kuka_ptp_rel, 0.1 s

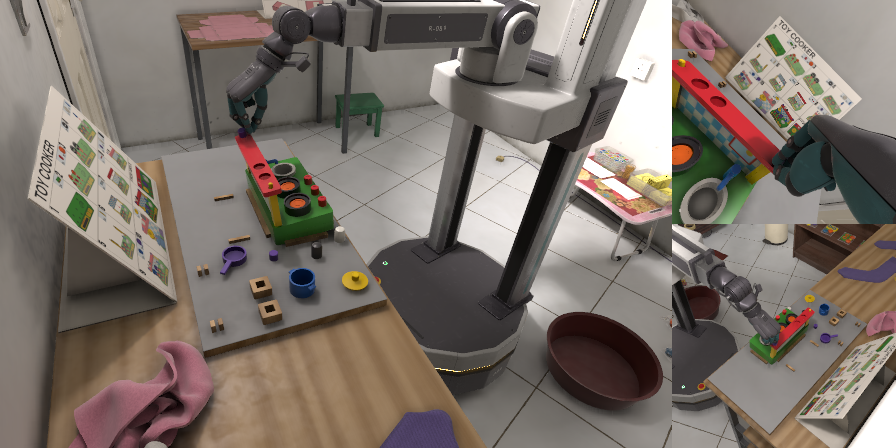R joints 16 92 45 7 -56 -12, 666 -141 1015, 0 0 -100, 99 -11 0, 0, tips 15 43 121, 24 52 120, 6 51 122, -8 30 71, -17 31 63. Torso joints 695. Base. Camera 1080 712 1473, -49 -62 -61, -81 59 4

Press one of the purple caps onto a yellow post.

PTP_REL {A1 0.02, A2 0.06, A3 -1.1, A4 0.01, A5 -0.06, A6 -0.01}
